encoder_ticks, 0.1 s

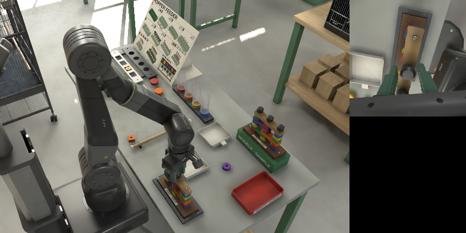R joints 10 11 124 0 45 62, 293 -108 141, 0 1 -100, -95 -30 0, 35. Torso joints 464. Base. Camera -89 -707 1143, 37 60 -71, 86 -51 1
2167,2172,3464,2053,2556,2752,35,464,0,0,2048

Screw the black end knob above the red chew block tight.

2166,2173,3464,2052,2557,2446,35,464,0,0,2048
